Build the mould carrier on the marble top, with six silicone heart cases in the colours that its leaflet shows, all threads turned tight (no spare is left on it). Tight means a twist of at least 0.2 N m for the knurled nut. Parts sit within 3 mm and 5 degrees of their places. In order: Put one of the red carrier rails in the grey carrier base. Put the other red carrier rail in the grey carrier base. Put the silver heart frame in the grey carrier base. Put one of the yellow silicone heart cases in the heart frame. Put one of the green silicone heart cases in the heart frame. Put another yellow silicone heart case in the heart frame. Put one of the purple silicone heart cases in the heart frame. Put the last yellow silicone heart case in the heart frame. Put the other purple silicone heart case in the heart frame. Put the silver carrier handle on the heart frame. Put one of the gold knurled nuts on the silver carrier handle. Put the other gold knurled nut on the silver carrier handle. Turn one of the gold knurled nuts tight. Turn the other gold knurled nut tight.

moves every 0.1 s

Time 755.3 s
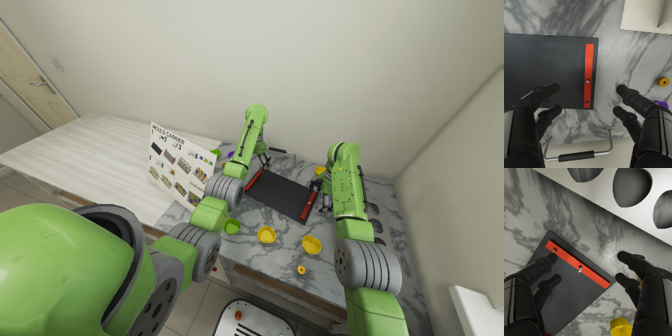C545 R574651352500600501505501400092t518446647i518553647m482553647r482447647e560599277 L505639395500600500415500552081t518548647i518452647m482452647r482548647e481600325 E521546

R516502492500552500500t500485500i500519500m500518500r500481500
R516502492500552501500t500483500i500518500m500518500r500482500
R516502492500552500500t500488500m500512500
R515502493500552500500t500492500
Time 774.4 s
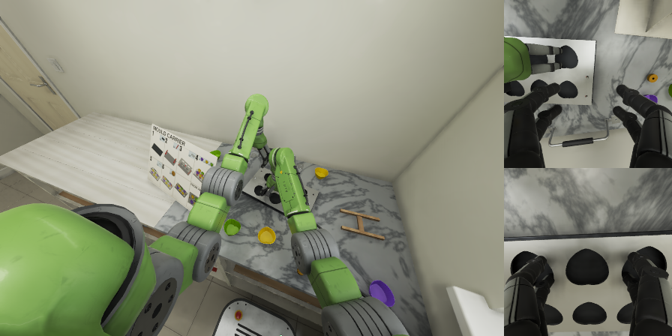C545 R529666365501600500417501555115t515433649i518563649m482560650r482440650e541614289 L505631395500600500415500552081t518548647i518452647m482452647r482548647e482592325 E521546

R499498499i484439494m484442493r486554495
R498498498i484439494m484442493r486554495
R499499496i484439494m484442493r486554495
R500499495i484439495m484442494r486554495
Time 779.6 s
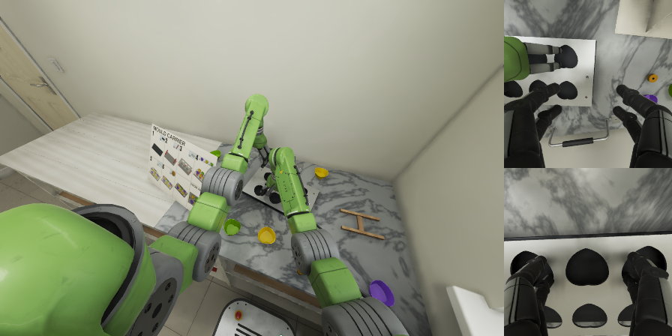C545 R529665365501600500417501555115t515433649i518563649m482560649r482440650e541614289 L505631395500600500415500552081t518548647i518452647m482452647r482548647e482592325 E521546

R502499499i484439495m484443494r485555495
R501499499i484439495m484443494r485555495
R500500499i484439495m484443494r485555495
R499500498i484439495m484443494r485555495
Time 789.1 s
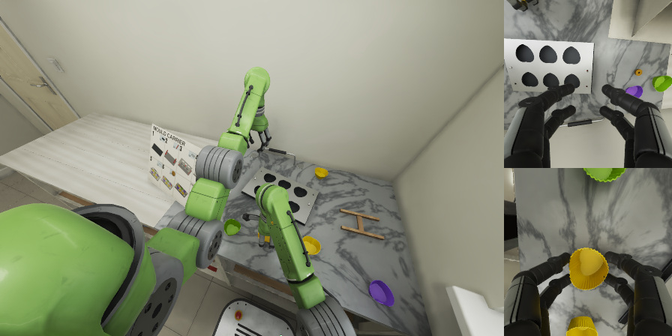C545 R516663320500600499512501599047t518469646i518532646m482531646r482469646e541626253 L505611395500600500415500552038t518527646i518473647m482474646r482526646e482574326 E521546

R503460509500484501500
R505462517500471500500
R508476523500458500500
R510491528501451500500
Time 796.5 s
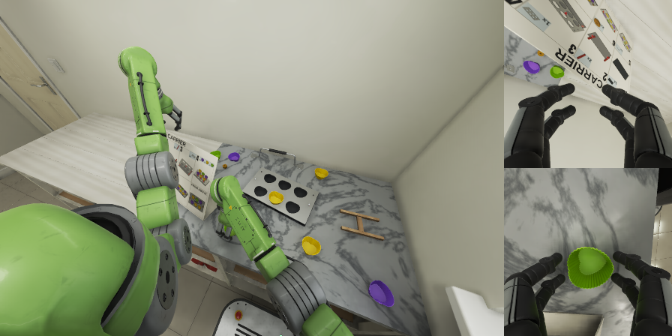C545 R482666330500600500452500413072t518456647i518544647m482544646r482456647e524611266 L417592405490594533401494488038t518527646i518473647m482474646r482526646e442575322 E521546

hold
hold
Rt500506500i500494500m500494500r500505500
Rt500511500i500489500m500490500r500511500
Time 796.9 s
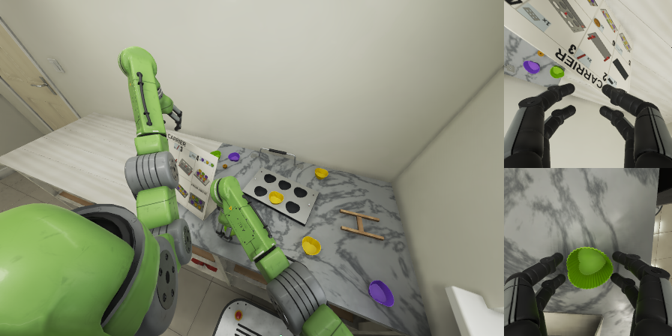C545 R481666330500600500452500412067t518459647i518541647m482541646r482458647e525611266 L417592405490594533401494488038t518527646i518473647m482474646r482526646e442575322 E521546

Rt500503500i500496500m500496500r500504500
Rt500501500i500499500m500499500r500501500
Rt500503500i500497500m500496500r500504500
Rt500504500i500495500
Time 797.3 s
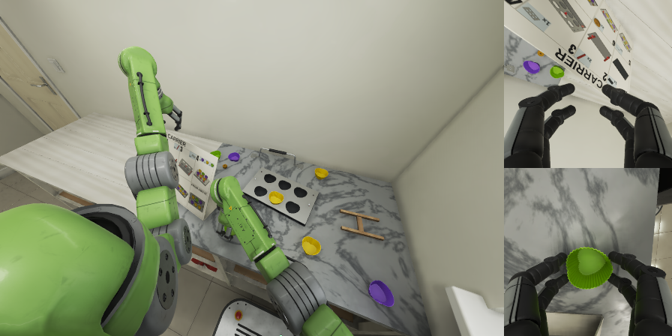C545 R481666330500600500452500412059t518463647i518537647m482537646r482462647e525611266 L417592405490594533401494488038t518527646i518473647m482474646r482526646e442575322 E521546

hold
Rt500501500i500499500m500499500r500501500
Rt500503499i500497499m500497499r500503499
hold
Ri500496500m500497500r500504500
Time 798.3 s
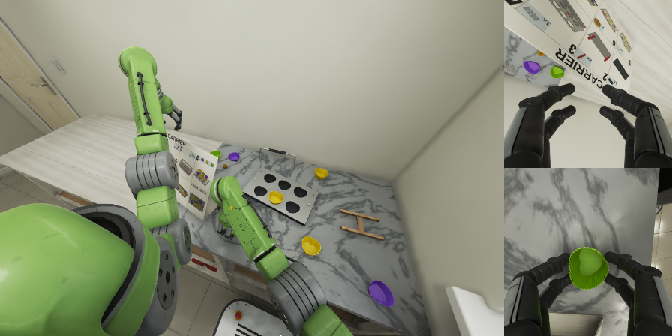C545 R481666330500600500452500412047t518468646i518531646m482531646r482469646e525611266 L417592405490594533401494488038t518527646i518473647m482474646r482526646e442575322 E521546

R501492499
R502479499
R508466500
R519460502
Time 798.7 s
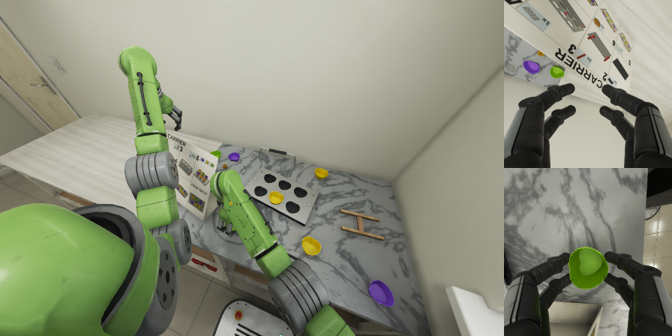C545 R484657330500600501452500412047t518468646i518531646m482531646r482469646e525608266 L417592405490594533401494488038t518527646i518473647m482474646r482526646e442575322 E521546

R535466504499501500500
R552479507
R563492509499501499500
R567499510500501499500m500500501
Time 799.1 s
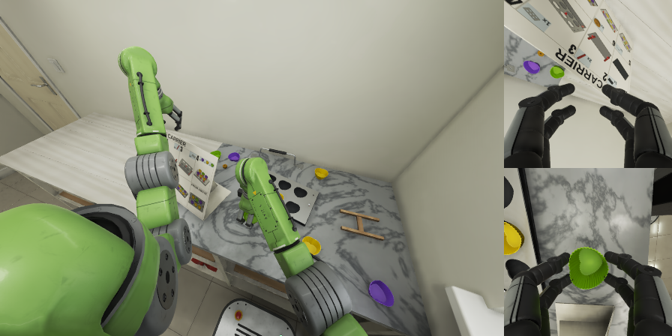C545 R504649334499600500451500413047t518468646i518531646m482531646r482469646e533604265 L417592405490594533401494488038t518527646i518473647m482474646r482526646e442575322 E521546

R567501510500502499500
R566502509
R566502509
R567502510500501499500m500499499
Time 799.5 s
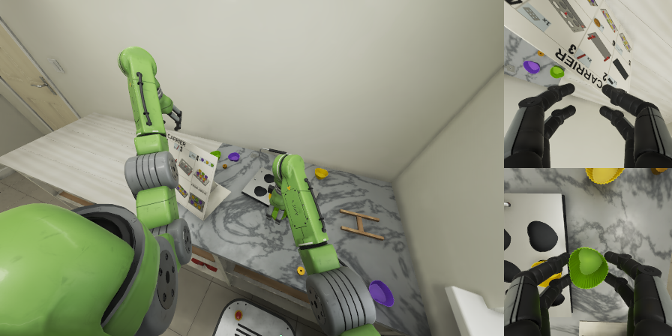C545 R531650338499600500449500414047t518468646i518531646m482532647r482469646e544604264 L417592405490594533401494488038t518527646i518473647m482474646r482526646e442575322 E521546

R567502510t500499500i500501500m500500499r500499500
R567502510500501499500t500500501i500499500r500501500
R566502509500501499500t500499500i500501500r500499500
R566502510500502499500t500501500i500499500r500501500
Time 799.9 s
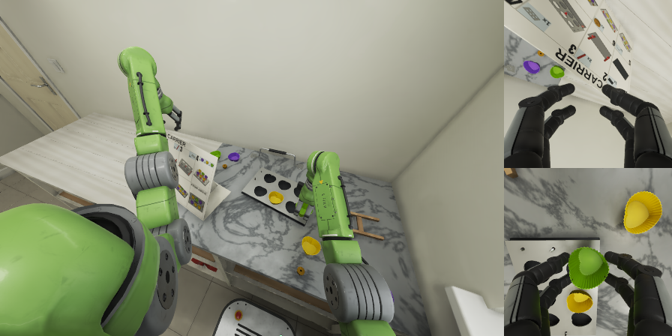C545 R558651343499600500448500415048t518468646i518532646m482532646r482468646e553603266 L417592405490594533401494488038t518527646i518473647m482474646r482526646e441575322 E521546

R566502510t500499500i500501500r500499500
R565501510t500501500i500499500m500499500r500501500
R566501509501501499500
R566501509
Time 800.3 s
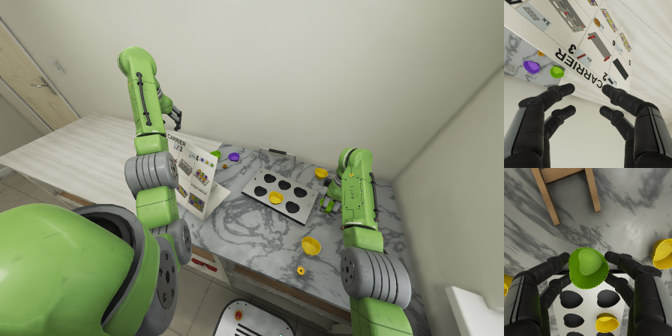C545 R584652347499600500446499416048t518468646i518532646m482532646r482468646e563601272 L417592405490594533401494488038t518527646i518473647m482474646r482526646e441575322 E521546

R566501509501501499500t500499500i500501500m500501500r500499500
R566501510501502499500t500501500i500499500m500499500r500501500
R565501510t500499500i500501500m500501500r500499500e534490521
R564501510t500501500i500499500m500499500r500501500
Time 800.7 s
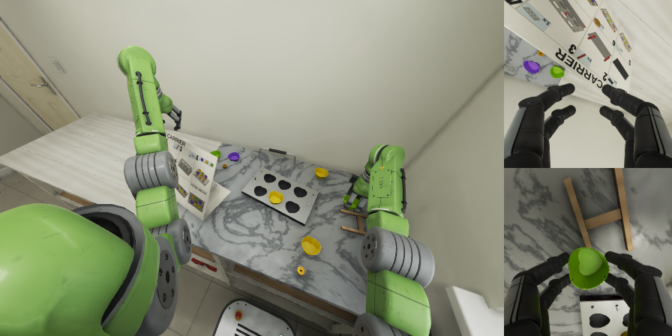C545 R608652351499600499445499417048t518468646i518532646m482532646r482468646e577596281 L417591405490594533401494488038t518527646i518473647m482474646r482526646e441575322 E521546

R556501508501501499500
R543499506t500499500i500501500m500500501r500499500
R527500503t500501500i500499500m500499500r500501500
R512499501t500499500i500501500m500501500r500499500
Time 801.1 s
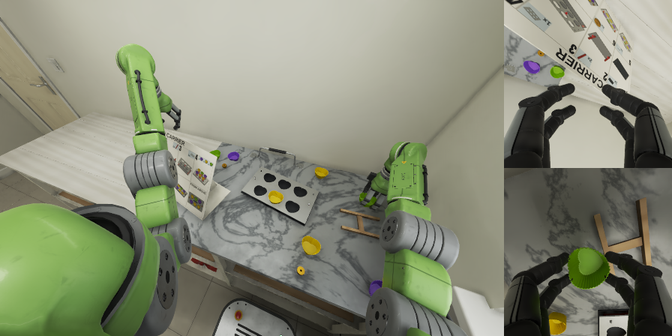C545 R627652354499600500444499417049t518468647i518532646m482532647r482468646e587590286 L417590405490594533401494488038t518527646i518473647m482474646r482526646e441574322 E521546

Rt500501500i500499500m500499500r500501500
Rt500499500i500499500r500499500
Rt500501500r500501500e501507503
Rt501500500i500500499r500501500
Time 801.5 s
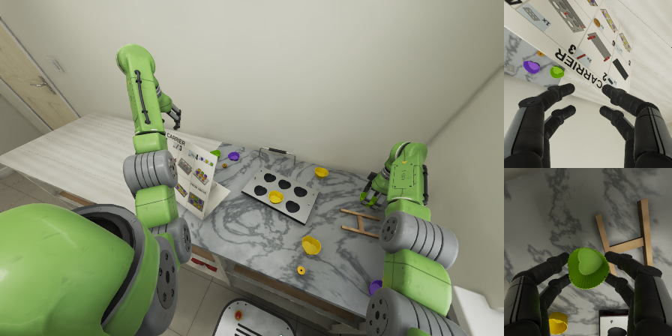C545 R627652354500600500444500417049t518467647i518532647m482532647r482468646e588590287 L417590405490594533401494488038t518527646i518473647m482474646r482526646e441574322 E521546

Rt500502500i500499500e502505503
hold
hold
hold
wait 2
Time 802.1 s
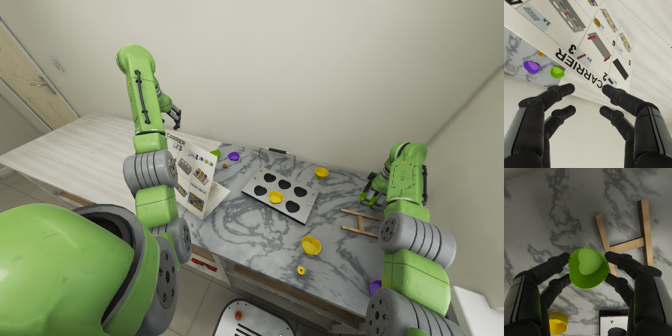C545 R627652354500600500444500417047t518469647i518532647m482532647r482468646e588591287 L417590405490594533401494488038t518527646i518473647m482474646r482526646e441574322 E521546

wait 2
R499499498 B500502500
B500508500
B500517501
B499527501
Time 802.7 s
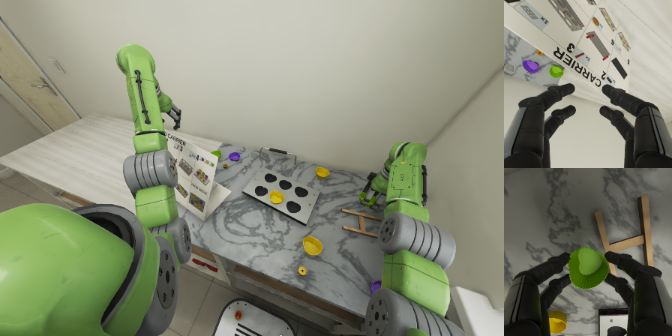C545 R626652354500600500444500417047t518469647i518532647m482532647r482468646e586592287 L416590405490594533401493488038t518527646i518473647m482474646r482526646e439574323 E521546

B499536501
B499545501
B499551502
B499556502
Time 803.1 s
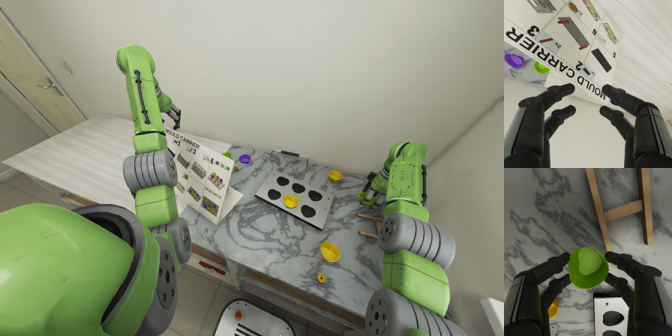C545 R626652354500600500444500417047t518469647i518532647m482532647r482468646e587592287 L416590405490594533401494488038t518527646i518473647m482474646r482526646e440574322 E521546

B499560502
L500499499 B499563502
B498564502
B498563503
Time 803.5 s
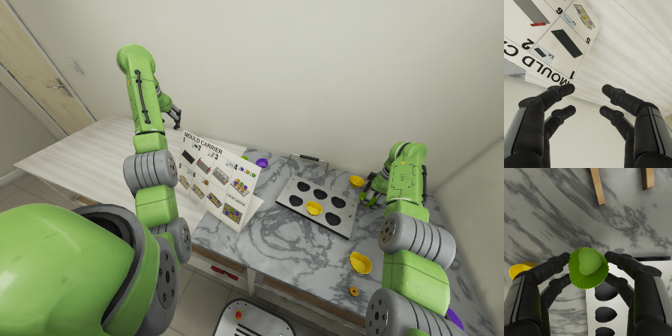C545 R626652354500600500444500417047t518469647i518532647m482532647r482468646e584591288 L417590405490594533401494488038t518527646i518473647m482474646r482526646e437574323 E521546

B498562503
B499558502
B499554501
B499547502
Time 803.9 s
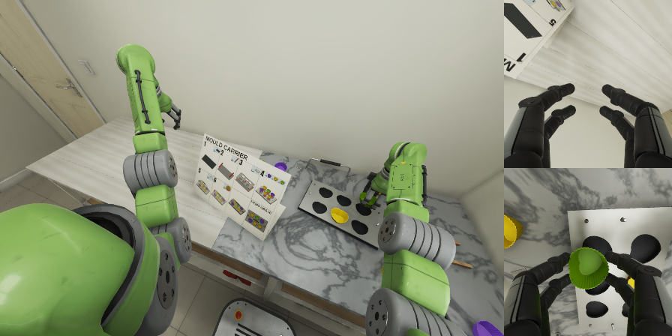C545 R627651354501600500444500417047t518469647i518532647m482532647r482468646e589592286 L417591405491594533401494488038t518527646i518473647m482474646r482526646e442574322 E521546

B499540502
B499532501
B499523500
B500514500
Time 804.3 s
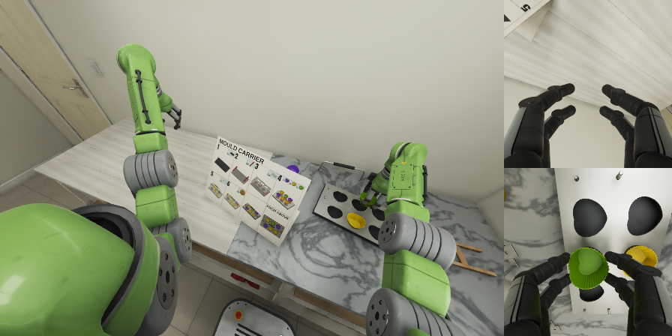C545 R627652354500600500444500417047t518469647i518532647m482532647r482468646e588592286 L417591404490594533401494488038t518527646i518473647m482474646r482526646e441574322 E521546

hold
hold
hold
hold
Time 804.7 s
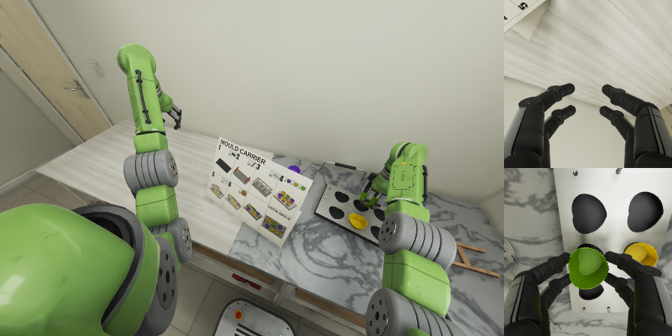C545 R627652354500600500444500417047t518469647i518532647m482532647r482468646e588591286 L417590405490594533401494488038t518527646i518473647m482474646r482526646e441574322 E521546

hold
R498498499
hold
hold
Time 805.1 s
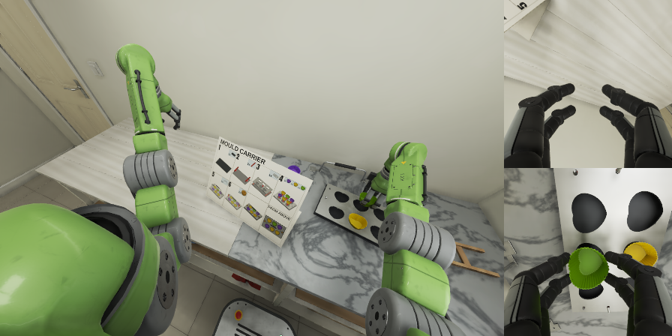C545 R627651354500600500444500417047t518469647i518532647m482532647r482468646e588591287 L417590405490594533401494488038t518527646i518473647m482474646r482526646e441574322 E521546

hold
E499500
E486501
E459504
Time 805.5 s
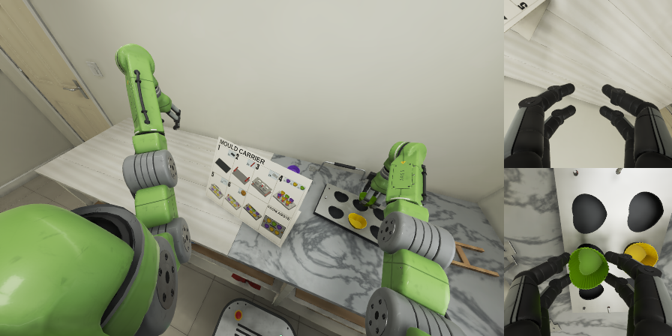C545 R625652355500600500445500416047t518469647i518532647m482532647r482468646e587591287 L415590404490594533401494487038t518527646i518473647m482474646r482526646e440574321 E520546

E424507
E395509
E382510
E389509
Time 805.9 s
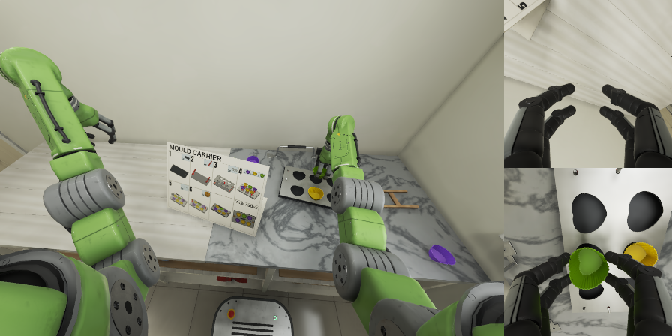C547 R575651391500600500478500402047t518469647i518532647m482532647r482468646e562591315 L360590363479594527412494453038t518527646i518473647m482474646r482526646e413574295 E500548

E416507
hold
hold
hold
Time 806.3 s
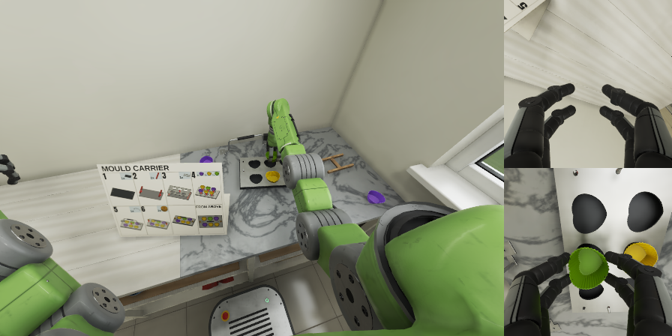C548 R528651406500600500505500400047t518469647i518532647m482532647r482468646e537590329 L330589320472594521428494431038t518527646i518473647m482474646r482526646e399573268 E484549

hold
hold
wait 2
R498507497500499500500
R495515496499499499500
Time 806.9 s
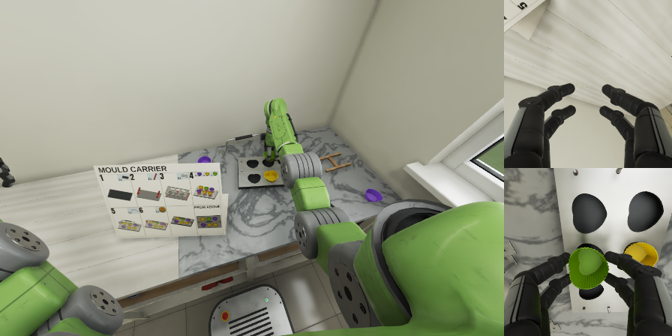C549 R525652406500600500507500400047t518469647i518532647m482532647r482468646e536591329 L329589317472594520429494430038t518527646i518473647m482474646r482526646e398573267 E483549

R496520496499499499500
R498518499
R500517498
R501514499
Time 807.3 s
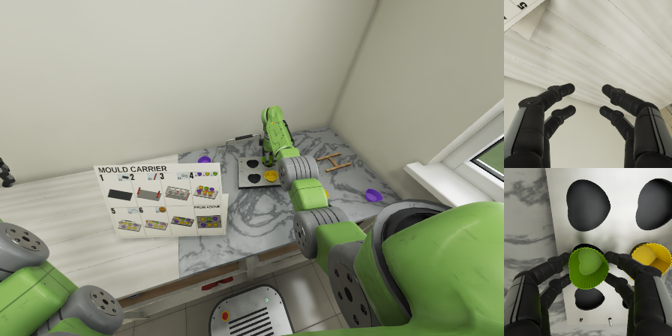C549 R524659405501600499508499400047t518469647i518532647m482532647r482468646e535594329 L329589317472594520429494430038t518527646i518473647m482474646r482526646e399573267 E483549

R502509498t500496500i500503500m500503500r500497500
Rt500490500i500509500m500509500r500491500
Rt500486500i500513500m500513500r500486500
Ri500511500m500514500r500486500
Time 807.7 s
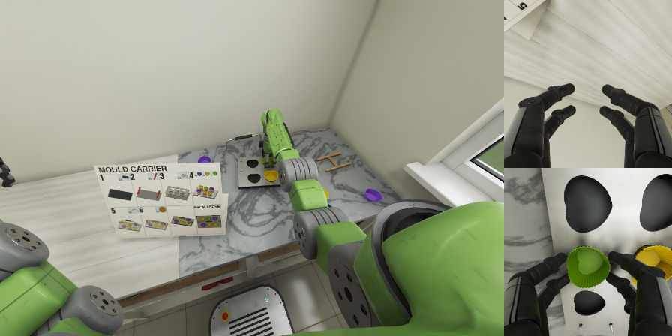C548 R524661406501600500508500400064t518460647i518539647m482537647r482462646e535595329 L329589318472594520429494430038t518527646i518473647m482474646r482526646e399573267 E483549

Ri500507500m500512500r500489500
Rm500509500r500492500
Rm500507500r500494500
hold
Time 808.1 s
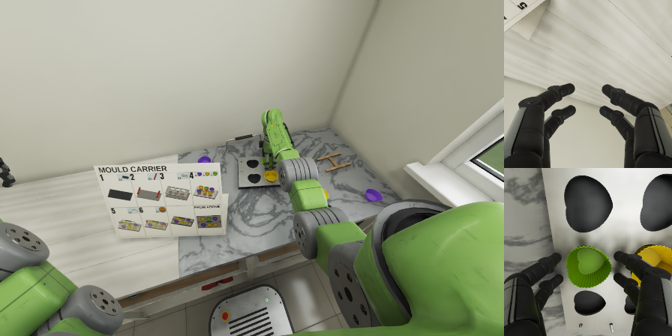C549 R524661406501600500508500400075t518454647i518545647m482548647r482452646e535595329 L329589318472594520429494430038t518527646i518473647m482474646r482526646e399573267 E483549

Rm500502500
Rr500502500
Rm500499500r500504500
Ri500501500
R501498498t500497500i500504500m500501500r500501500
R501486498
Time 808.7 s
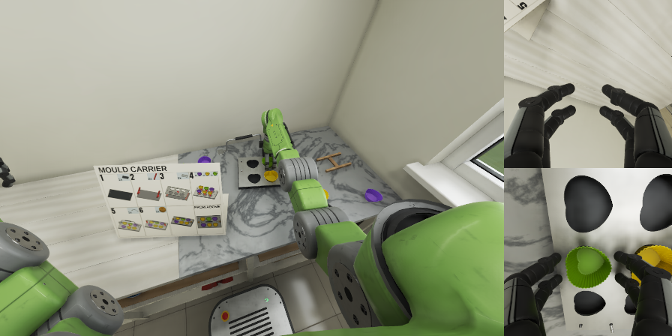C549 R524662406501600499508499400076t518454647i518546647m482550646r482451646e535595329 L329589318472594520429494430038t518527646i518473647m482474646r482526646e399573267 E483549

R504472496t500502500i500499500m500498500
R517469485i500494500m500494500r500506500
R533476471t500516499i500475497m500475498r500524498
R546488460t500501500i500499500m500496500r500503500
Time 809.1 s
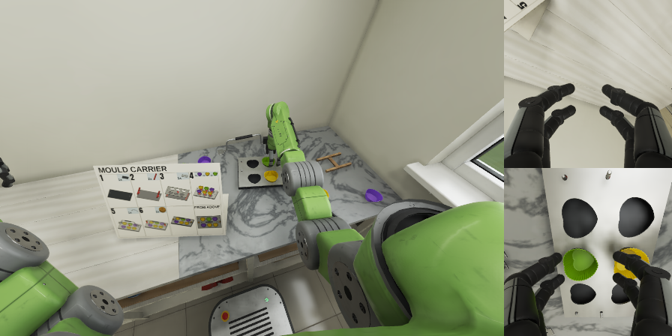C549 R528652402501600500508500400073t518455647i518544647m482546646r482455646e538595323 L329590317472594520429494430038t518527646i518473647m482474646r482526646e399573267 E483549

R552497455
R555503453i500511501r500490501
R555503453
R555503454499500500500m500502500
